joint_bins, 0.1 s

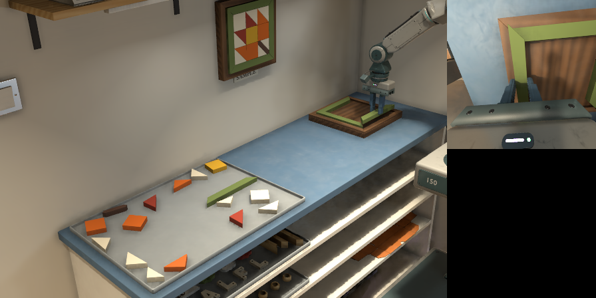R joints -37 -40 -138 106 -35 48 96, -126 -459 66, 2 0 -100, 0 -100 0, 25. Torso joints 442. Base. Camera 1651 619 918, -60 -66 -44, -72 69 -5

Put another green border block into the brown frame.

128 128 128 128 128 128 128 48 128 128 128 128
